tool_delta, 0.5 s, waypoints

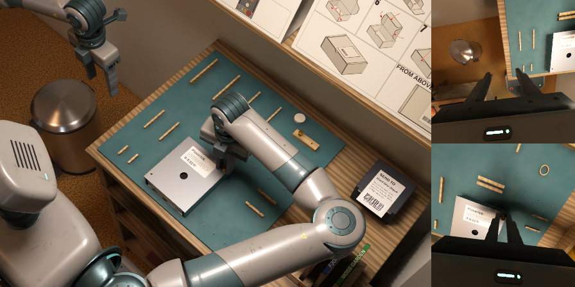R 63 1262 676, 0 100 0, 87 1 -50, 18. L -256 1146 853, 0 100 0, 75 0 -67, 72. Base. Camera 1331, 3 86 51, 100 -3 0

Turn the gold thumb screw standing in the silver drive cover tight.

R500500500500500357500 L500500500
